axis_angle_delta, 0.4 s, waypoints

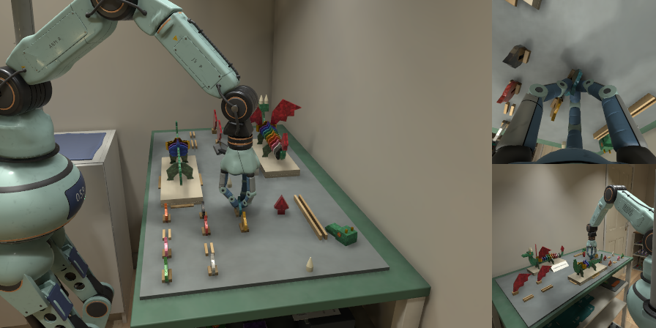R 535 -174 44, 0 1 -100, 100 7 0, 3, tips 0 -11 147, 6 6 145, -6 6 146. Base. Camera 449 -1036 514, 11 91 -39, 99 -11 1

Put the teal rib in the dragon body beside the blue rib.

position: -0.5 0.7 2.6; rotation: 0.00 0.00 1.00 3.8; gripper: 0.0; thumb: 0.0 1.3 -0.7; index: -0.9 -0.9 -0.7; middle: 1.0 -1.1 -0.8
